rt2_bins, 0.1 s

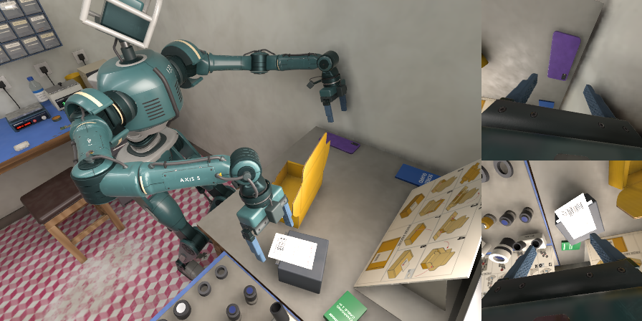R 634 -261 176, 30 -7 -95, 21 98 0, 105. L 627 384 135, 28 -8 -96, 28 96 0, 90. Base. Camera 792 -579 729, -43 63 -65, 87 47 -12

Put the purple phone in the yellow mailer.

0 128 128 119 128 128 128 12 128 128 119 128 128 128 46 128 128 128
